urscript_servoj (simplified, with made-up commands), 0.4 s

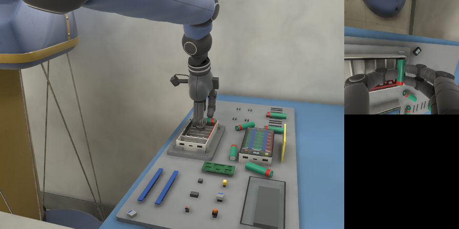R joints 81 44 -97 117 -61 -10 75, 660 -85 47, 7 34 -94, 11 93 34, 11, tips 0 -19 159, 15 14 160, -15 14 160. Torso joints 730. Base. Camera 739 -1049 433, -17 92 -36, 98 18 0
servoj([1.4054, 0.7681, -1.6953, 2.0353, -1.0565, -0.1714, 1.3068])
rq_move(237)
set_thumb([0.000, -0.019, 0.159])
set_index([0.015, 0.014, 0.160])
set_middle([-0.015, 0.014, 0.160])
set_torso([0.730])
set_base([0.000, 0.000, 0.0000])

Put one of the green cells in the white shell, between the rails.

servoj([1.4026, 0.7651, -1.6939, 2.0177, -1.0602, -0.1402, 1.2962])
rq_move(234)
set_thumb([0.000, -0.021, 0.159])
set_index([0.015, 0.016, 0.160])
set_middle([-0.015, 0.016, 0.160])
set_base([0.000, 0.000, 0.0001])
